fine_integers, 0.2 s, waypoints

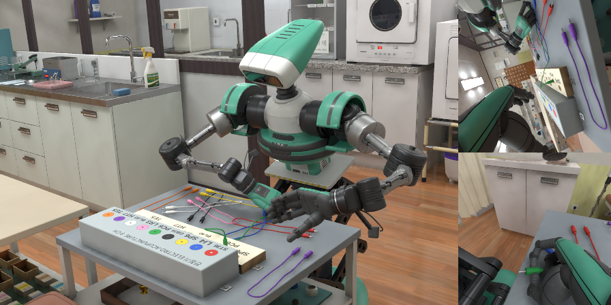R 286 89 -2, -54 0 -84, 0 100 0, 0, tips 16 36 106, 26 55 107, 7 44 66, -10 40 59, -21 40 54. L 639 355 145, 74 -51 -43, 57 82 0, 96, tips 15 12 123, 21 -106 124, 4 -106 125, -13 -107 122, -28 -104 102. Base. Camera 1573 1043 676, -71 -64 -28, -66 75 -5
28638,8899,-170,25,-25751,7,0,1615,3624,10557,2570,5476,10659,664,4390,6649,-967,3992,5933,-2112,3974,5352,63889,35471,14532,6057,19417,-3836,9600,1505,1203,12307,2106,-10569,12422,399,-10624,12529,-1252,-10686,12156,-2813,-10441,10220,0,0,0

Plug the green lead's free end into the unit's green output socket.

28560,8949,1454,37,-25725,-8,0,1829,4523,10105,2028,4779,10359,664,4389,6357,-973,4050,5760,-2110,4073,5158,63896,35465,14554,6058,19414,-3835,9600,1505,1203,12307,2106,-10569,12422,399,-10624,12529,-1252,-10686,12156,-2813,-10440,10220,3,1,-2
